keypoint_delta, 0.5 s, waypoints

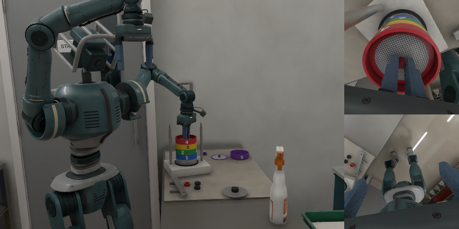R -114 29 1024, 0 100 0, -65 0 -76, 110. L 56 413 1595, -6 100 4, -57 0 -82, 11. Base. Camera 601, -1 18 98, 100 3 0

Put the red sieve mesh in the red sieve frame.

R500500500 L499505500492499488508499511 B500500500
